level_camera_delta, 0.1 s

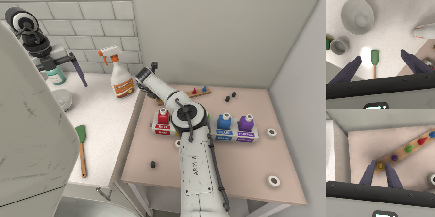R -41 642 629, 19 88 43, 92 0 -40, 34. L -397 440 491, 0 100 0, 84 0 55, 128. Base. Camera 1538, -4 76 65, 100 6 0

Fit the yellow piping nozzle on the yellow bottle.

R499501500500500500500 L500500500 B500500500
